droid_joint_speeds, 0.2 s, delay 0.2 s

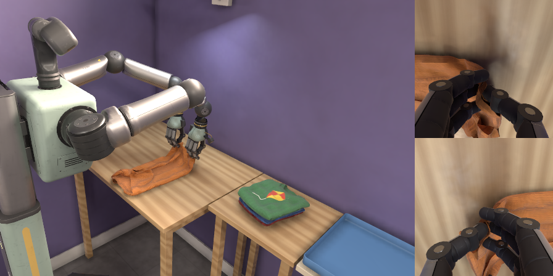R joints 105 7 -122 66 -66 31 -31, 628 -64 78, -6 8 -99, -100 -2 6, 0, tips 0 -4 142, 23 3 144, 0 13 147, -23 3 144. L joints 106 9 -124 67 -64 32 -30, 627 81 77, -7 -8 -99, 100 0 -7, 1, tips 0 7 143, 23 -3 144, 0 -12 147, -23 -4 144. Torso joints 674. Base. Camera -255 -1026 788, 64 64 -43, 73 -68 6

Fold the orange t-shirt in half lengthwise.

[0.15, 0.19, 0.16, 0.43, -0.07, -0.13, 0.20, 1.00, 0.000, 0.000, 0.000, 0.000, 0.000, 0.000, 0.000, 0.000, 0.000, 0.000, 0.000, 0.000, 0.15, 0.21, 0.16, 0.43, -0.07, -0.14, 0.19, 1.00, 0.000, 0.000, 0.000, 0.000, 0.005, 0.000, 0.000, 0.000, 0.000, 0.000, 0.000, 0.000, 0.000, 0.000, 0.000, 0.00]
